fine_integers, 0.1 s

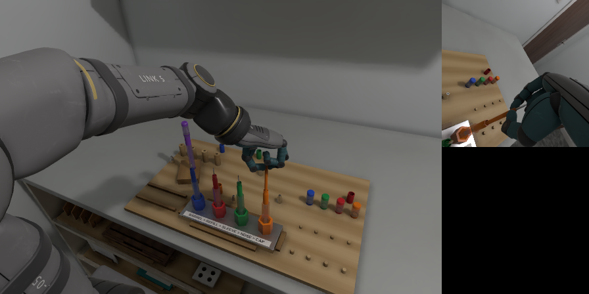R 398 -86 1004, 3 -6 -100, 50 -87 7, 0, tips 15 30 90, 16 44 91, 5 38 54. Base. Camera 23 -215 1354, 69 42 -59, 46 -89 -9
39840,-8576,100374,29688,7889,227,0,1504,2968,8990,1621,4404,9143,544,3782,5399,0,0,0

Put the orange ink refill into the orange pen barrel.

39782,-8624,97266,29692,7895,247,47,1560,3305,8848,1669,4082,8978,543,3731,5459,-4,-2,-1
